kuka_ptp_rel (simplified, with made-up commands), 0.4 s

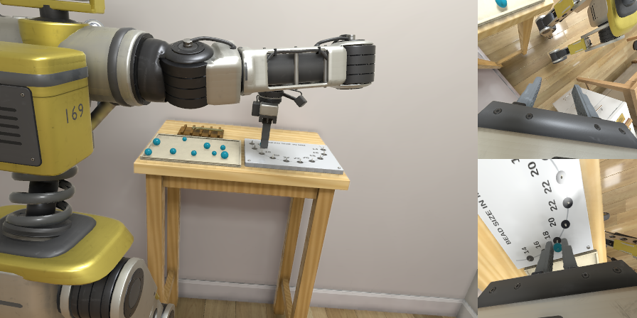R joints 110 70 -117 107 -86 80 -58, 409 -351 44, 0 0 -100, -100 -4 0, 17. L joints 94 40 -92 92 -61 102 -69, 386 161 105, -46 -11 -88, -75 58 32, 60. Torso joints 371. Base. Camera -505 -369 358, 92 9 -38, 13 -99 9

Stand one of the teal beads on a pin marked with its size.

R: PTP_REL {A1 -0.18, A2 0.01, A3 -0.06, A4 0.04, A5 -0.13, A6 -0.21, A7 0.05}
R: GRIP(14.1)
